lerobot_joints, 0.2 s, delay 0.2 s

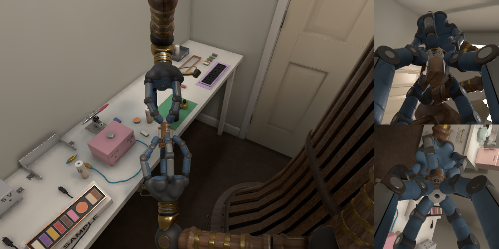R joints -39 103 138 115 102 97 53, 512 -4 1046, -17 81 -56, 68 51 53, 19, tips 0 -19 177, 19 0 177, 0 20 178, -19 0 177. L joints -54 -12 47 81 137 -86 147, 501 54 1005, 17 -80 57, 95 30 14, 38, tips 0 28 177, 29 -1 177, -1 -29 178, -28 0 178. Torso joints 470. Base. Camera 395 495 1548, 6 -69 -72, -99 -12 3
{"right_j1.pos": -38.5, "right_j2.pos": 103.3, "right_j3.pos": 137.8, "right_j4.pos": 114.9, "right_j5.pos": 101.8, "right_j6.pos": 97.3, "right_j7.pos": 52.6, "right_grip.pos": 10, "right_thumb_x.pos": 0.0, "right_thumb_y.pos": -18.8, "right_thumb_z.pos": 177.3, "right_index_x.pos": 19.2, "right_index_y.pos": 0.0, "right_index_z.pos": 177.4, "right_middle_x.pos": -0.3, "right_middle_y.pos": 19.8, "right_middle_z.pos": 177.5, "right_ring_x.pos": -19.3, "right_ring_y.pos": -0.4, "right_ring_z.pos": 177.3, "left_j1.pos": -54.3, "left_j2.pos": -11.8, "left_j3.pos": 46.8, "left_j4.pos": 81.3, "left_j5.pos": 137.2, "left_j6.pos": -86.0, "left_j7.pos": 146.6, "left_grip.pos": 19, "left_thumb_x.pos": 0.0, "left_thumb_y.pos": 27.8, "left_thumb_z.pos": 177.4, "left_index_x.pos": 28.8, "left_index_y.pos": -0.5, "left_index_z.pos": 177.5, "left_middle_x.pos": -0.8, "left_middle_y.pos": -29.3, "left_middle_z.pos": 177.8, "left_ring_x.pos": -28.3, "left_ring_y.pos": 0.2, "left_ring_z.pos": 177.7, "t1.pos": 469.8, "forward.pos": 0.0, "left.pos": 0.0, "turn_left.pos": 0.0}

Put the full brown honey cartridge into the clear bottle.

{"right_j1.pos": -38.3, "right_j2.pos": 103.4, "right_j3.pos": 137.6, "right_j4.pos": 115.0, "right_j5.pos": 101.4, "right_j6.pos": 97.5, "right_j7.pos": 52.5, "right_grip.pos": 2, "right_thumb_x.pos": 0.0, "right_thumb_y.pos": 4.2, "right_thumb_z.pos": 163.3, "right_index_x.pos": -13.8, "right_index_y.pos": 0.0, "right_index_z.pos": 154.5, "right_middle_x.pos": -0.3, "right_middle_y.pos": -13.2, "right_middle_z.pos": 154.5, "right_ring_x.pos": 13.7, "right_ring_y.pos": -0.4, "right_ring_z.pos": 154.3, "left_j1.pos": -54.4, "left_j2.pos": -11.7, "left_j3.pos": 46.5, "left_j4.pos": 81.7, "left_j5.pos": 137.3, "left_j6.pos": -85.5, "left_j7.pos": 146.6, "left_grip.pos": 12, "left_thumb_x.pos": 0.0, "left_thumb_y.pos": 0.9, "left_thumb_z.pos": 161.4, "left_index_x.pos": -11.2, "left_index_y.pos": -0.2, "left_index_z.pos": 151.4, "left_middle_x.pos": 0.4, "left_middle_y.pos": 10.8, "left_middle_z.pos": 151.7, "left_ring_x.pos": 9.7, "left_ring_y.pos": -0.1, "left_ring_z.pos": 151.8, "t1.pos": 469.9, "forward.pos": 0.0, "left.pos": 0.2, "turn_left.pos": 0.0}
